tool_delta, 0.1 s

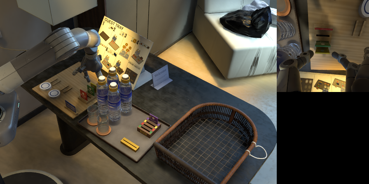R -226 1085 1314, -2 100 1, -77 -2 64, 59, tips 0 -42 176, 30 124 157, 0 40 178, -30 125 157. Base. Camera 1934, 1 66 75, 100 -2 0

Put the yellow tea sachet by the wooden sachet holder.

R500500517500500500501t500499500i500500500r500500500 B500500500
